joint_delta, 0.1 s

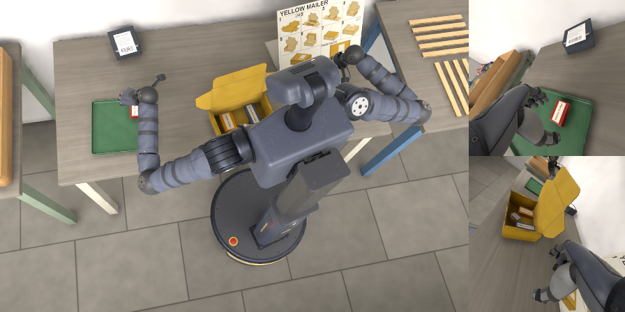R joints -41 59 34 138 85 -69 -31, 302 -298 178, -2 0 -100, 56 83 -1, 49, tips 15 3 125, 15 90 126, 6 44 74, -10 40 66, -21 39 60. L joints 14 44 -15 106 18 -82 54, 529 391 104, 0 -1 -100, -84 -54 0, 67, tips 15 -6 124, 21 -87 125, 4 -88 125, -13 -88 122, -27 -89 109. Torso joints 741. Base. Camera -282 426 1534, 29 -20 -94, -42 -90 6

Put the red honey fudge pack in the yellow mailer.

R500500500500500500500499t500500500i500500500m500500500r500500500l500500500 L531462491473443442561499t500500500i500500500m500500500r500500500l500498500 B500500500
